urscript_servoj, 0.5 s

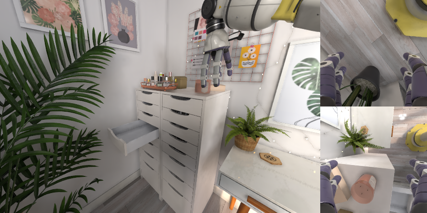R joints 152 20 -137 50 -52 116 67, 717 -483 1253, 0 -23 -97, -56 81 -19, 202, tips 29 -133 224, 29 132 225, -29 132 225, -29 -132 224. L joints -26 8 -9 143 0 -99 3, 345 314 336, 26 -2 -97, -95 16 -26, 202, tips 29 117 235, 29 -116 235, -29 -116 235, -29 116 235. Torso joints 353. Camera 183 -21 1264, 94 -22 -26, -23 -97 0
servoj([2.6509, 0.3531, -2.3891, 0.8767, -0.9081, 2.0229, 1.1746]) # right
rq_move(0) # right
set_thumb([0.029, -0.133, 0.224]) # right
set_index([0.029, 0.132, 0.225]) # right
set_middle([-0.029, 0.132, 0.225]) # right
set_ring([-0.029, -0.132, 0.224]) # right
servoj([-0.4492, 0.1357, -0.1644, 2.4948, 0.0007, -1.7212, 0.0495]) # left
rq_move(0) # left
set_thumb([0.029, 0.117, 0.235]) # left
set_index([0.029, -0.116, 0.235]) # left
set_middle([-0.029, -0.116, 0.235]) # left
set_ring([-0.029, 0.116, 0.235]) # left
set_torso([0.353])

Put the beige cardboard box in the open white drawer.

servoj([2.6051, 0.3197, -2.3760, 0.7836, -1.0763, 1.9789, 0.7348]) # right
set_index([0.029, 0.132, 0.224]) # right
set_middle([-0.029, 0.132, 0.224]) # right
servoj([-0.4501, 0.1359, -0.1631, 2.4950, 0.0032, -1.7196, 0.0491]) # left
